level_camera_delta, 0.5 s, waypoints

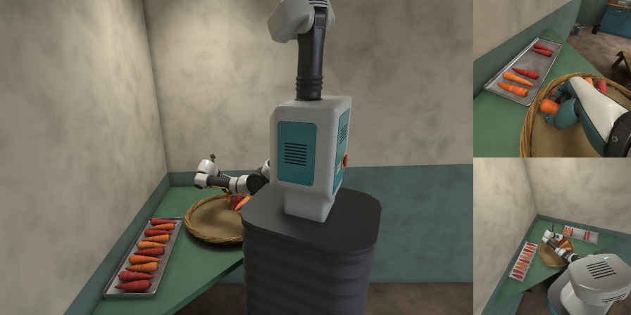R -67 625 1224, -6 88 47, 100 7 -1, 14, tips 15 27 124, 15 66 125, 7 45 63, -10 43 56, -22 42 51. Base. Camera 717, -2 34 94, 100 5 0

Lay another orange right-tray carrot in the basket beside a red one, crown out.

R499512499500500500486t501520494i503481494m500500500r500500500l501499501
